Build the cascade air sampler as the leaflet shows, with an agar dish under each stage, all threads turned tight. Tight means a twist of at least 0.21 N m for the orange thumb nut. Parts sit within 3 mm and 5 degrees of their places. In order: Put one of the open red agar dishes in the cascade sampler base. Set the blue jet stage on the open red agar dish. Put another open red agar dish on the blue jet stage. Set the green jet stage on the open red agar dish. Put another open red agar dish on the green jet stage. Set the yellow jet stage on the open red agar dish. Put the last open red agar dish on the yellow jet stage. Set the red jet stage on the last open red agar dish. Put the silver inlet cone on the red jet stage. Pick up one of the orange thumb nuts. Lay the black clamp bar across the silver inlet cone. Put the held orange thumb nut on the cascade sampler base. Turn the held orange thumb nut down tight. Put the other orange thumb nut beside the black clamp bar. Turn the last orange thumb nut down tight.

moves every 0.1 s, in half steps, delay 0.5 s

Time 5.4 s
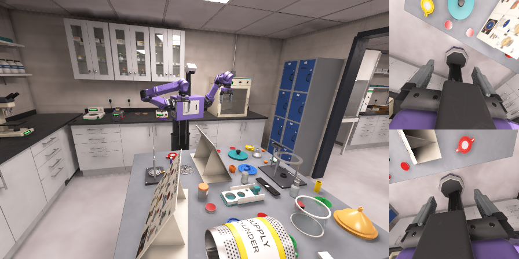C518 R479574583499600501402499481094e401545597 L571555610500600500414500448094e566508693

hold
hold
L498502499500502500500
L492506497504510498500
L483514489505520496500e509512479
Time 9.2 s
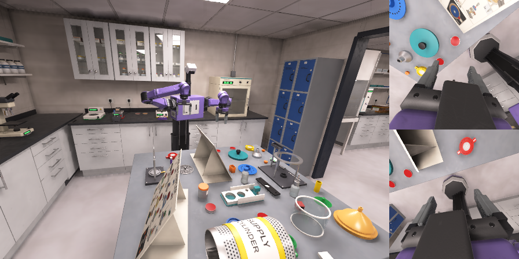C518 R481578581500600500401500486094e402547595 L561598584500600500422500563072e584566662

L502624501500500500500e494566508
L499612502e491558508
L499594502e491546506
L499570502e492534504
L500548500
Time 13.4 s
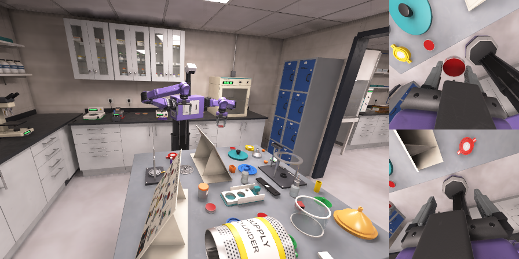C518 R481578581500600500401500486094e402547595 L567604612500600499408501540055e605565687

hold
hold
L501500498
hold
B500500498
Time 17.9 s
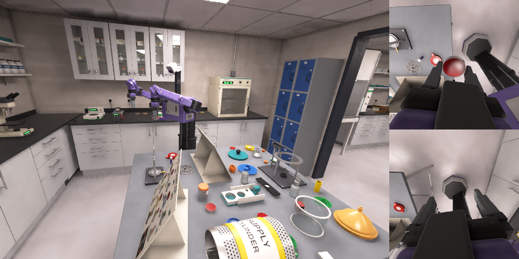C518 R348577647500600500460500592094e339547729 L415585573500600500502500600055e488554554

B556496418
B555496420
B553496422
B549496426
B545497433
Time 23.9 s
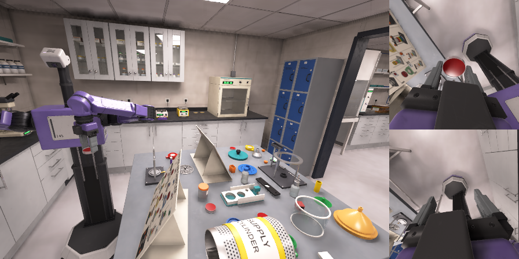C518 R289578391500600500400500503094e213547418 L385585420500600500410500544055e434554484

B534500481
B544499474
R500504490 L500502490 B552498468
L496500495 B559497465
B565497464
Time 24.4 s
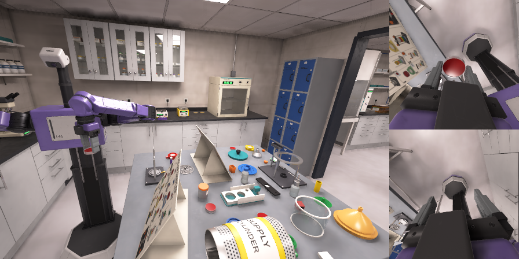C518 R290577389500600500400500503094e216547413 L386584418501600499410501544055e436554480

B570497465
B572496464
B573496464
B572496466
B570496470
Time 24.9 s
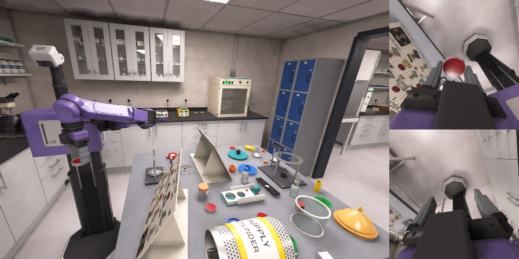C518 R291577366500600500401500510094e217547396 L388585388500600500414500551055e442554444

B566496472
B561497476
B554497481
B545498484
L501498506 B536498488
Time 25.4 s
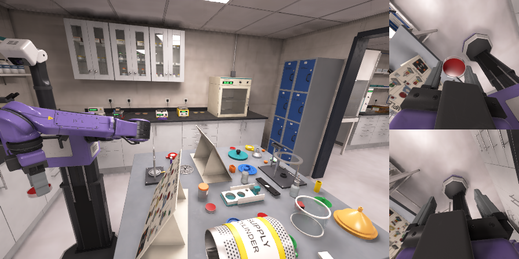C518 R286578333500600500402500522094e216547373 L386585344500600500420500560055e445554394

B526498492
B515498496
B506498502
B506498509
B512498517
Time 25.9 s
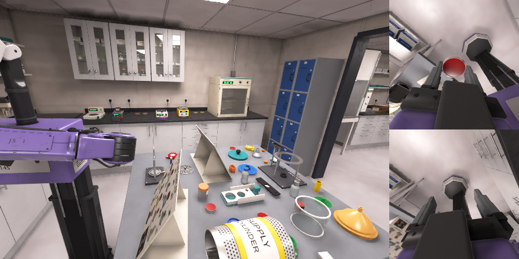C518 R280578309500600500405500530094e215547356 L381585311500600500426500567055e444554359

B520499530
R503504490 B527499545
R504504488 L504504491502498501500 B535500558
R508502493 B541501569
R507500498500498500500 B546503580
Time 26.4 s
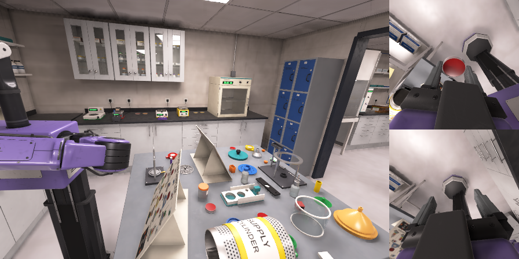C518 R281577304500600500405500530094e216547348 L381585306500600500426501567055e446554354

R507500500 L506500502 B549504587
B553504590
B556505591
B558506593
B557506593
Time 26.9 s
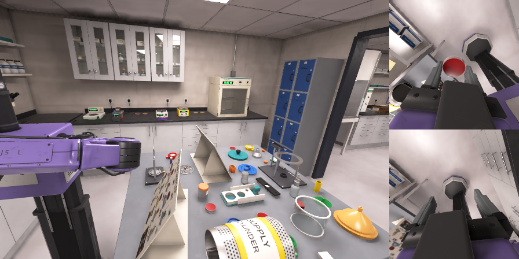C518 R301578280500600500401500515094e232547311 L400585298500600500416500554055e458554358

B556506588
B554506584
B551505578
B546505569
B541504560
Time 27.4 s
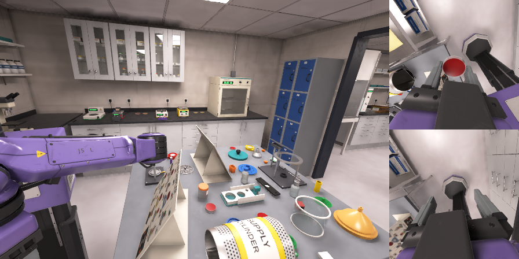C518 R348578251500600500401500484094e274547260 L437585297500600500404500527055e475554371

B535503550
R495498504 L496498502 B528503538
B520502528
B512502516
R492496501500502500500 L493498500 B505502506
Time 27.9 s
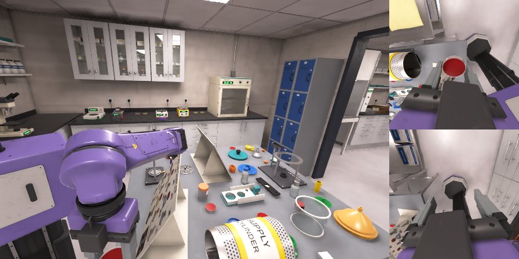C518 R398578237500600500409500458094e322547226 L471585306500600500400500499055e486554387

B501502505
B500502510
B500502519
B500502526
L505500504 B500502532
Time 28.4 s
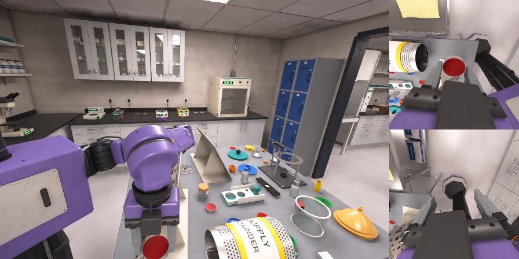C518 R420578235500600500415500448094e341547217 L484585312500600500401500488055e489554392

R503500502 B500502538
B499502544
B499502550
B500502556
B500502562
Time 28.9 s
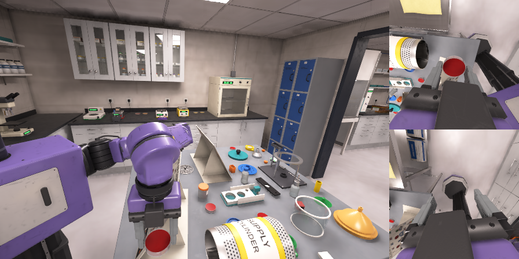C518 R425577237500600500417500444094e349546215 L485585317500600500402500483055e486554399

L503502502 B500502565
R502500501 B499502570
B499502574
B499502579
B499502582
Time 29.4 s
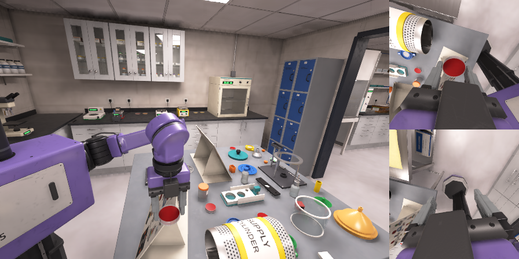C518 R442577249500600500428500431094e373546214 L488585338500600500406500466055e474554420

R500500503500498500500 L500500503 B499502584
B498502586
B498502589
B498503590
B498503591
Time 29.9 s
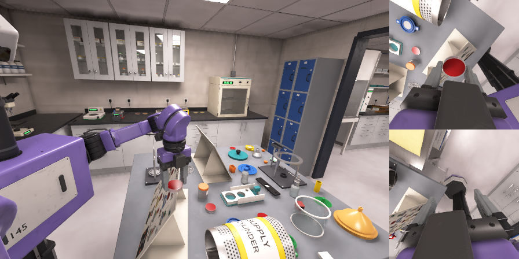C518 R465577271500600500449500414094e409546220 L486585369500600500418500443055e451554445

B498503590
B498503591
B499503590
B499503588
B499503585
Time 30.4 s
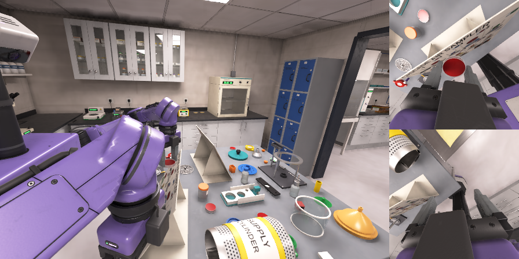C518 R484578304500600500478500402094e446546238 L473585404500600500440500420055e416554466

B498503583
B499503580
B499503577
B499503572
B499503567
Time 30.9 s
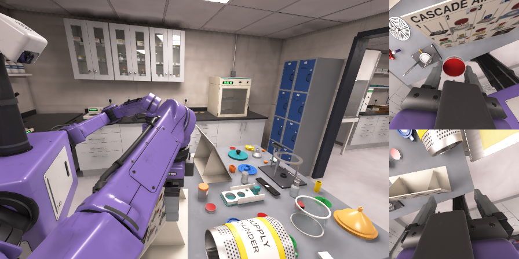C518 R491578342500600500510500400094e475546267 L450585434500600500468500405055e376554474

B500503563
B500503558
R501500498 B500503551
L501500498 B500503546
B500503540
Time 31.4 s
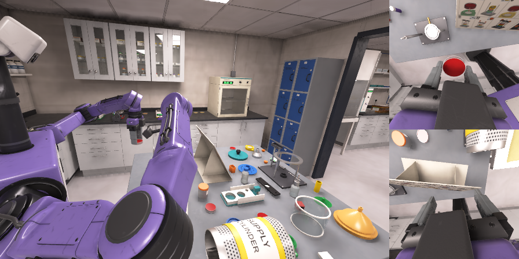C518 R487578375500600500536500407094e492546297 L423585452500600500494500400055e342554471

B500503533
L501498498 B500503526
R501500498 B500503519
L503498500 B500503513
R502500497500502500500 L503500500
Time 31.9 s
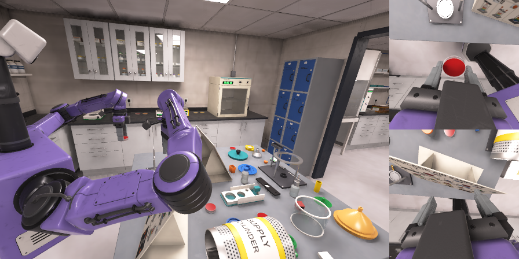C518 R479578397500600500553500415094e499546320 L401585460500600500513500401055e320554464

hold
hold
hold
hold
hold
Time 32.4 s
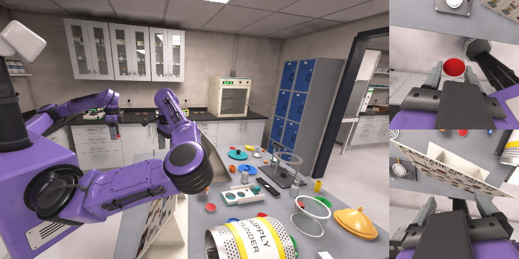C518 R475578405500600500560500420094e500546328 L393585462500600500521500402055e312554461

L527512511 B500500500
L557524524500498500500
L592540538
L612548545e606528510
L622552548501498498500e619540505
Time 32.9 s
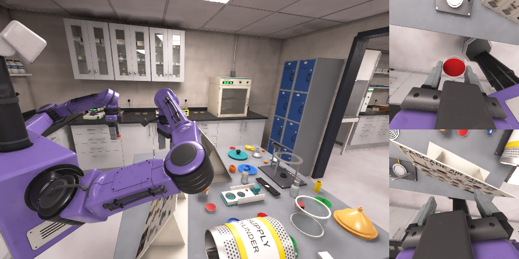C518 R475578404500600500559500419094e500546328 L393585462500600500521500402055e313554461

L624552549
L624552549502496497500
L622552548
L610546544e618530467
L595540537501498498500e606526460
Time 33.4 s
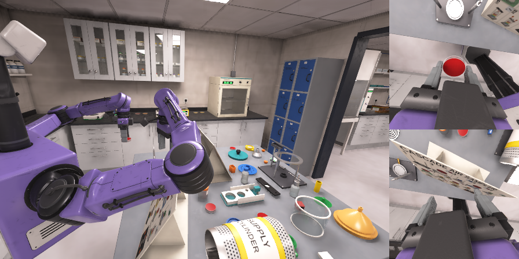C518 R475578405500600500559500419094e500546328 L410592469499600499522499402055e330558463

L571530526
L548520519
L526510509
hold
hold
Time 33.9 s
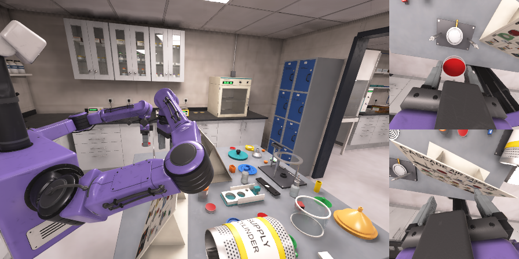C518 R475578405500600500559500419094e500546328 L434603479499600499524499403055e355564458

hold
hold
hold
hold
L499524502
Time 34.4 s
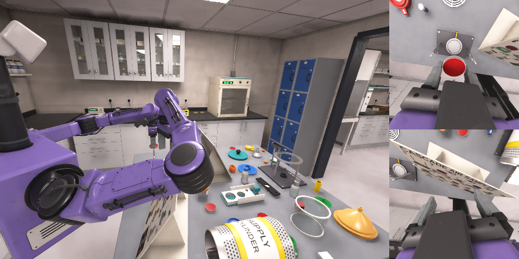C518 R475578404500600500559500419094e500546328 L441605482500600499524499403055e363565454

L499552502
L499592502e490548510
L499618502e492564507
L499636502e493574502
L499640502e494568498
L500638500e500564493
L500630500e504560488
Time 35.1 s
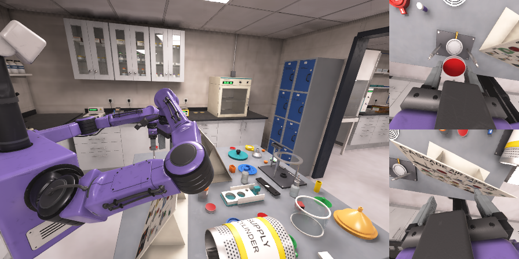C518 R475578404500600500559500419094e500546328 L441612482500600499524500403055e362568455

L500598500e501546488
L500562500e502532491
L500532500e501516496
L498520499
hold
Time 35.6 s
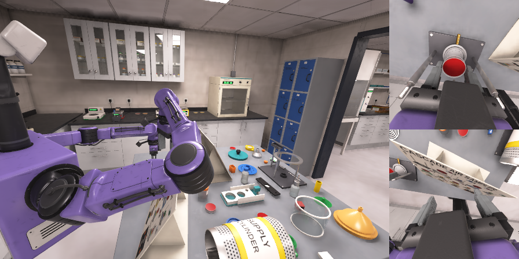C518 R475578405500600500559500419094e500546328 L441641482500600499524499403055e362583454

hold
hold
L502502501500500500510
L502502501500500500508
hold
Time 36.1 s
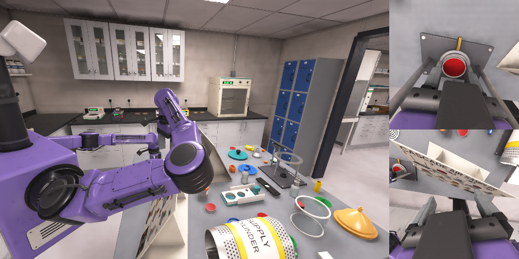C518 R475577404500600500559500419094e500546328 L440650482500600499524499403055e362587452

L500500500
R504500498 L498494499
R529500492500502500500 L498466499
R561500486500504500500 L500434500
R595498477500506500500 L502398501e493454512
R617500471500506500500 L501376498e496446512
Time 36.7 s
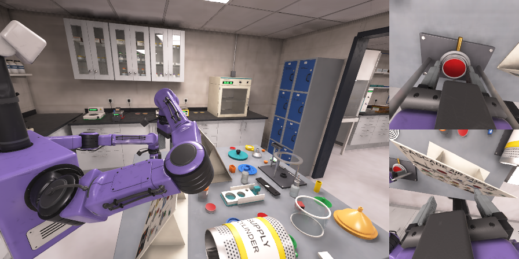C518 R475578405500600500559500419094e500546328 L441650482500600500524500403063e363587452

R628502467500506500500 L501364498e497440508
R630506468500506500500 L500360497e502436504
R623514471500508497500 L492364497e500434503
R615526474500508497500 L482370491e485436506
R607542476500508497500 L456390482500510500500e456450522
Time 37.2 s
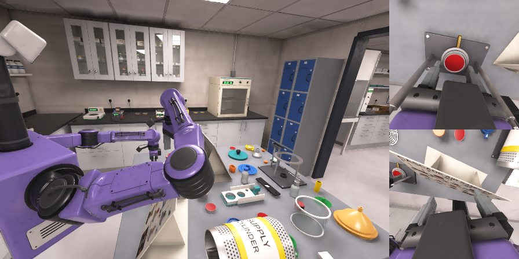C518 R486577402500600500557500418094e501549323 L441639482500600500524500403063e361581454

R597556478500508500500 L429410471500520500495
R586574480500508500500 L402428460499528502500
R575588481500506497500 L387440454499530502500
R565604484500506497500 L378446449499532502500e381476527
R561614486500506497500 L376448448499532502500e385480518
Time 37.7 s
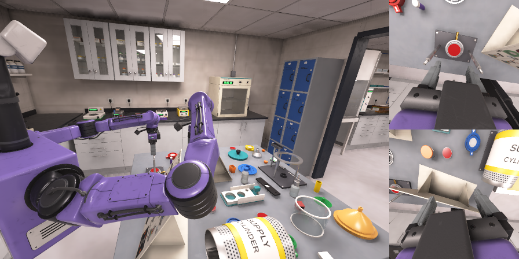C518 R512580396499600500553500415094e502555318 L439611481501600500524500403063e358568456

R558622486501508498500 L376448448499532504500e386478508
R555624487501508498500 L380450449499532504500e394474500
R555624487501508498500 L390454454498528503500e402474493
R554624488501506498500 L406460458498524503500e414480490
R554624488501506498500 L437474474498516503500
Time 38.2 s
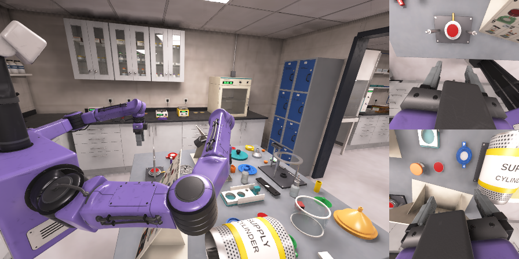C518 R529597392499600499549500413094e503562315 L419596472501600501504501400058e335562463

R554624488501506498500 L468488486
R548612489501506498500
R542596492501506498500e503526520 Le500500500
R532570494
R521548496
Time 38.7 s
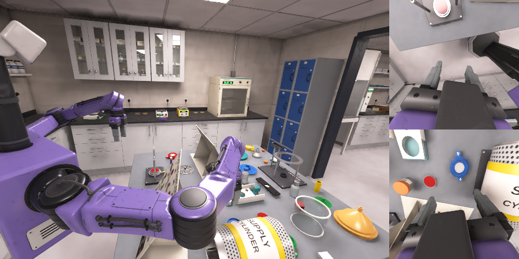C518 R541623390499600499544500410094e503568316 L396586463501600501484501401058e315558462

R510526500
hold
hold
hold
hold
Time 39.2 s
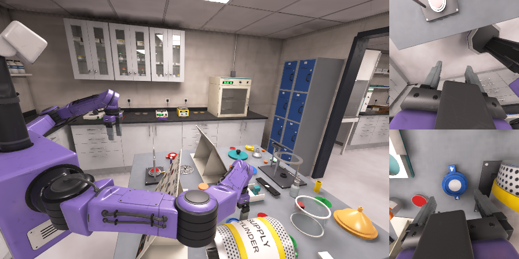C518 R550644388499600499540500408094e504573320 L394586462499600501482500402058e314558462

hold
R500520500501502498495
R502542501
R502560501
R502562501
R500552500
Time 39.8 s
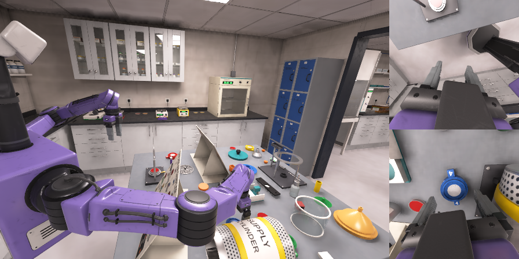C518 R551646388500600500540500408094e504573321 L393586462499600500482500402058e314558462

R500536500
hold
R500506500
hold
hold
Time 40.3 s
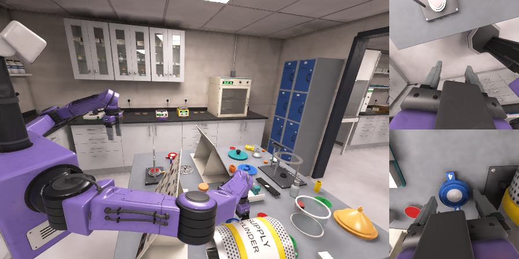C518 R551655388500600500539500408089e504575323 L393586462499600500482500402058e314558462

R500500500500500500486
hold
hold
hold
R500482500500500500494
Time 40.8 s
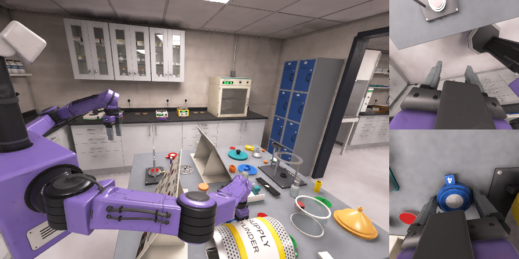C518 R551659388500600500539500408089e504576324 L393586462499600500482500402058e314558462

R499452502
R492418507
R479394514500502500500e497474478
R463386529e498476483
R446386544500504500500e499478494
R436390554
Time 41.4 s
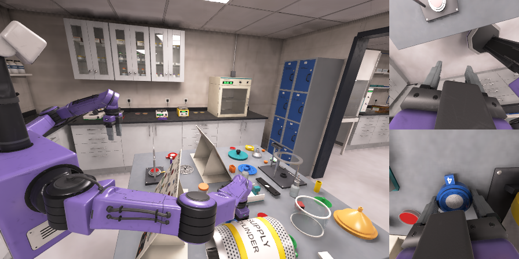C518 R551656388500600500539500408080e504575323 L394586462499600500482500402058e314558462

R431394561499504502500
R429394564
R427394563499504502500
R427394563
R428394561500504500500
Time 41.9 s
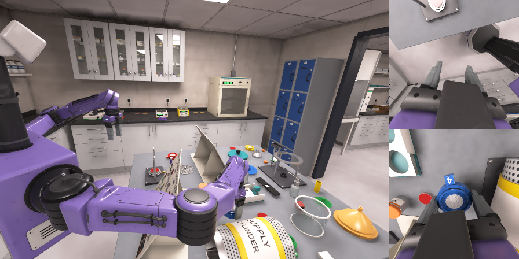C518 R544634394501600501538500407080e504570320 L393586461499600500482500402058e314558462

R427394563e495458549
R427394563500504500500e493458552
R427398563e489456557
R426404564e484450561
R422414566500502500500e480450563
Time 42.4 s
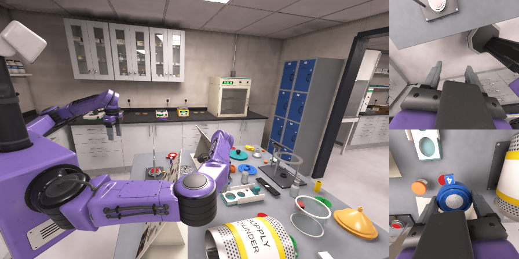C518 R529612407501600500535500406080e504562327 L393586462499600500482500402058e314558462

R418424571500504500500e475452569
R413438575
R411452578502504501500
R405466581502504501500e463466578
R402478586e458474581
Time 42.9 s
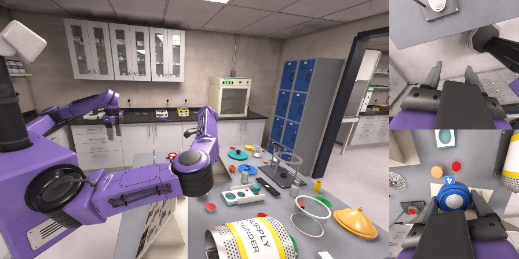C518 R513591420501600500533500406080e501553339 L393586462499600500482500402058e314558462

R398488588500504500500e452480586
R395496591e445484589
R395502591e441490588
R395508591502502501500e435496589
R399518586503504500500e433504585
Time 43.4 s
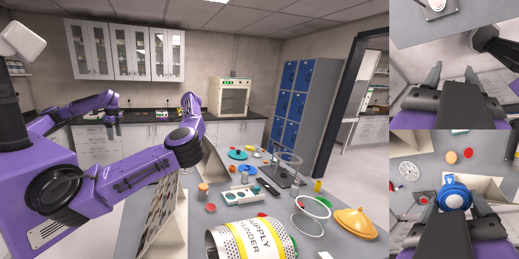C518 R494581437500600500530500405080e494544354 L393586462499600501482500402058e314558462

R403530584e430512582
R405542581503504500500e428522578
R409552579e425530576
R413564577502504501500e420538572
R416576574e418548568
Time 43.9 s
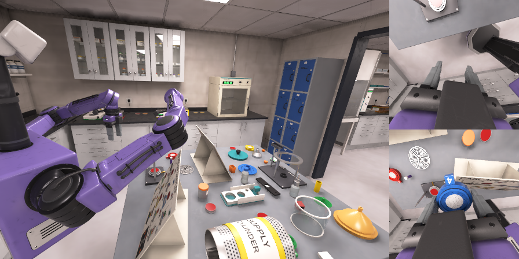C518 R472582455500600500528499404080e481542373 L393586462499600500482500402058e314558462

R423580567501504498500
R434574557
R449560547
R465542533503502500500
R479526521
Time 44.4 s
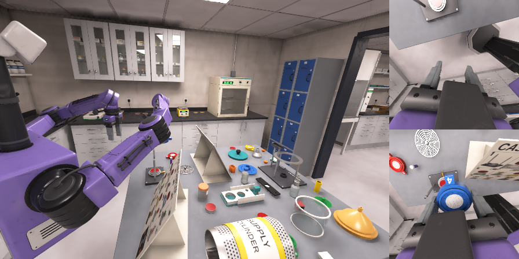C518 R453593472500600500526500403080e464548389 L393586462499600500482500402058e314558462

hold
hold
hold
hold
hold
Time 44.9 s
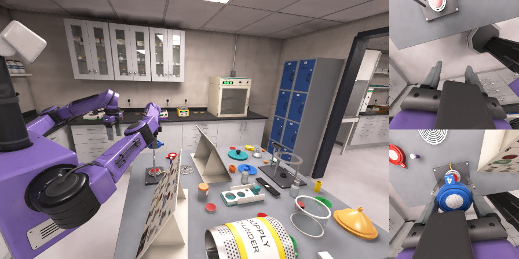C518 R442605481501600500524500403080e448557398 L393586462499600500482500402058e314558462

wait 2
R498524499500498500500
R496552499
R496592499
R497618500
R500636500e515566504
R500642500e504572505
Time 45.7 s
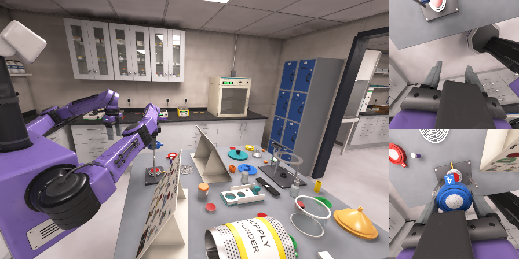C518 R441606482501600501524500403080e448558398 L393586462499600500482500402058e314558462

R500642500
R500632500
R498600499
R500562500
R500532500
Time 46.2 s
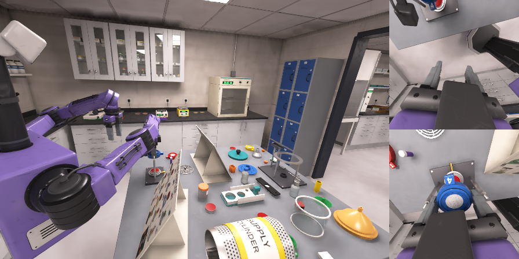C518 R441627482501600500525500403080e450568399 L393586462499600500482500402058e314558462

R500518500
R500510500
R500504500
hold
hold
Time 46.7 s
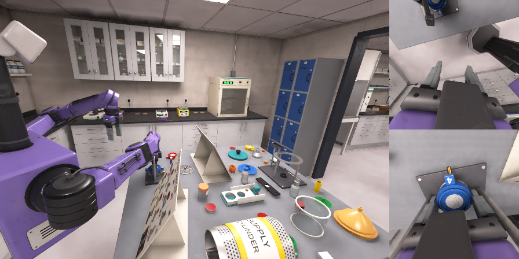C518 R441649482500600500525500403080e446579399 L393586462499600500482500402058e314558462

R500500500
hold
hold
hold
hold
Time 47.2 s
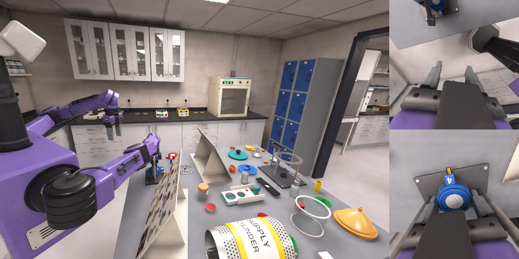C518 R441651482501600500525500403080e446579399 L393586462499600500482500402058e314558462

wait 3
R500500500500500500510
R500500500500500500506
hold
R500480500
R500450500
R502410501
